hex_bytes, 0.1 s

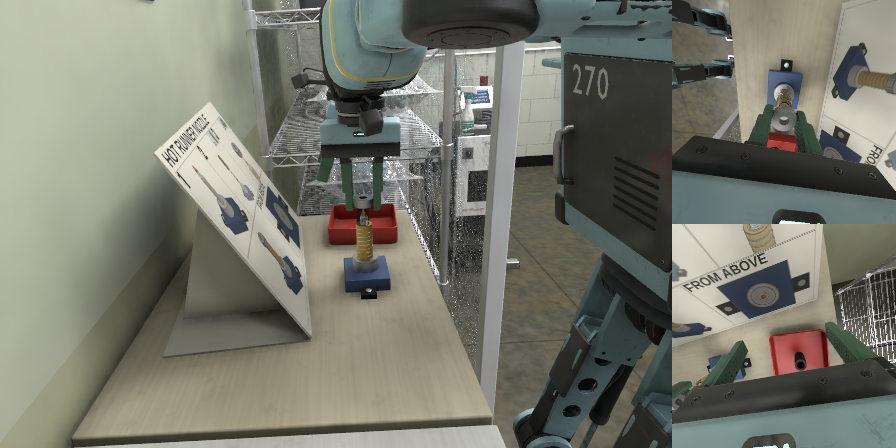R -37 231 850, -35 94 -1, -1 0 100, 110. L 27 240 669, 0 100 0, -99 0 11, 30. Base. Camera 375, -2 38 92, 100 6 0

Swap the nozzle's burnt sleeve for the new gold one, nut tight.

80080080080080080000A7FF800822800800800FFF800800800
